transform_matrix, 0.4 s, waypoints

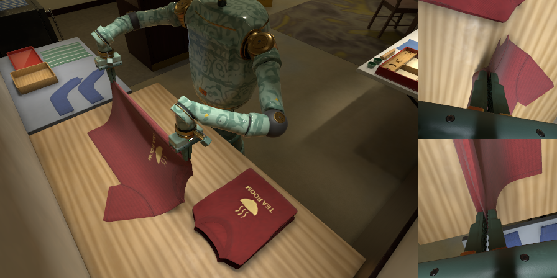R 458 -328 257, 8 0 -100, 100 -2 8, 5. L 469 305 255, 6 0 -100, 100 -2 6, 4. Base. Camera 771 785 949, -44 -52 -73, -77 64 0
right matrix: 0.018 0.997 0.075 0.458 1.000 -0.018 0.000 -0.328 0.001 0.075 -0.997 0.257; gripper: 0.005
left matrix: 0.019 0.998 0.058 0.469 1.000 -0.019 0.003 0.305 0.004 0.058 -0.998 0.255; gripper: 0.004
base: 0.000 0.000 0.000

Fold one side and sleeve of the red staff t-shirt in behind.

right matrix: 0.016 0.990 0.138 0.421 1.000 -0.016 -0.002 -0.328 0.001 0.138 -0.990 0.223; gripper: 0.007
left matrix: 0.017 0.992 0.121 0.430 1.000 -0.018 0.006 0.306 0.008 0.121 -0.993 0.222; gripper: 0.000
base: 0.000 0.000 -0.001
